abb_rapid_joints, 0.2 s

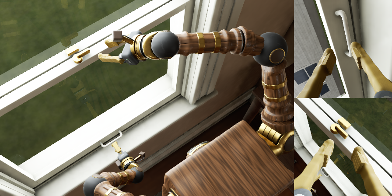R joints 149 8 73 77 116 50 37, 506 101 1652, 67 50 -55, 60 -80 0, 34. L joints 56 24 46 82 -23 69 54, 471 185 884, 88 -2 -48, -48 -5 -87, 29. Torso joints 660. Camera -24 294 2536, 35 -21 -91, -56 -83 -3
T_ROB_R: MoveAbsJ [148.5,8.3,73.4,76.7,115.9,49.6,36.6], vmax, fine, tool0;
T_ROB_R: g_MoveTo 34.1;
T_ROB_L: MoveAbsJ [56.1,24.1,45.8,82.1,-23.3,69.3,53.9], vmax, fine, tool0;
T_ROB_L: g_MoveTo 29.0;
Set_torso [659.6];

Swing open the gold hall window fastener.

T_ROB_L: MoveAbsJ [53.7,21.2,45.5,76.9,-22.0,69.3,52.8], vmax, fine, tool0;
